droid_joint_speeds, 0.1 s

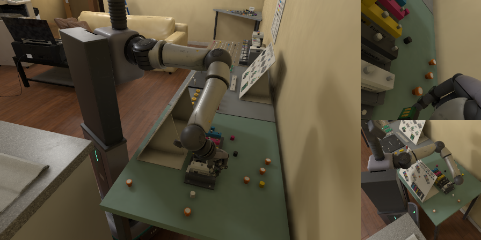R joints 104 64 -77 97 -69 94 18, 21 -579 916, -3 -20 -98, 99 -11 0, 5, tips 13 27 104, 14 52 105, 6 38 52, -9 36 46. Torso joints 829. Base. Camera -425 -857 1465, 58 60 -56, 73 -69 2

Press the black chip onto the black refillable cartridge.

[0.05, -0.44, -0.16, 0.66, -0.76, 0.37, -1.22, 1.00, 0.000, 0.000, 0.000, 0.000, 0.000, 0.000, 0.000, 0.000, 0.000, 0.000, 0.000, 0.000, -0.014, 0.000, 0.000, 0.00]
